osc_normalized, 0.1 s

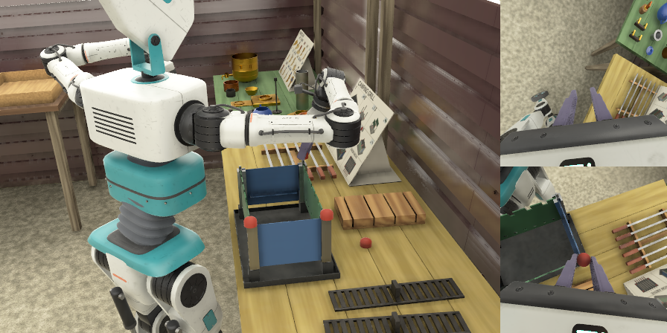R 459 -216 214, -9 34 -94, 96 27 0, 32. L 406 341 274, 24 0 -97, 95 -20 24, 34. Base. Camera -834 -1138 920, 68 60 -43, 64 -76 -6

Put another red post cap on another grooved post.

[0.000, 0.000, -0.013, 0.000, 0.000, 0.000, 1.00, 0.000, 0.000, 0.000, 0.000, 0.000, 0.000, 0.47, 0.000, 0.000, 0.000]
